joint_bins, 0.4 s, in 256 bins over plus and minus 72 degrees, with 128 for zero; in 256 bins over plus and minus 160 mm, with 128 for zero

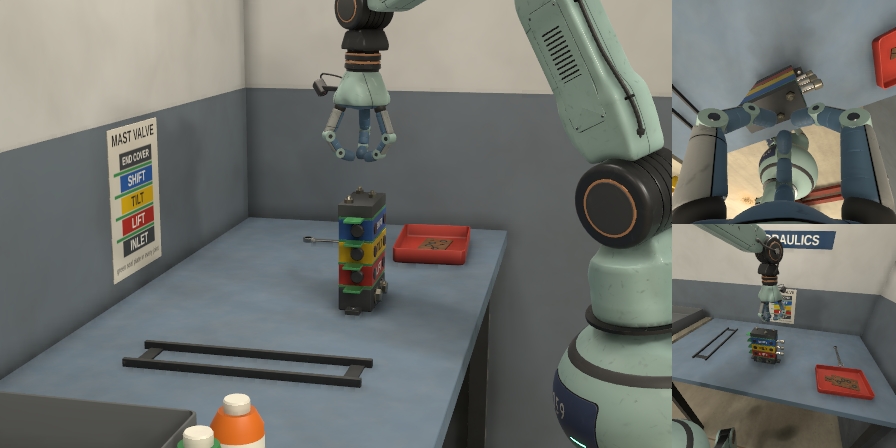R joints 59 13 93 11 67 106, 258 -400 237, 2 -1 -100, -98 -20 -2, 19, tips 0 -17 132, 15 8 133, -15 9 132. Torso joints 199. Base. Camera 593 1255 505, -17 -96 -22, -98 17 0

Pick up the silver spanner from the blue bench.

128 128 128 128 128 128 33 128 128 128 128 128 128 128 128 128 128 113 95 128
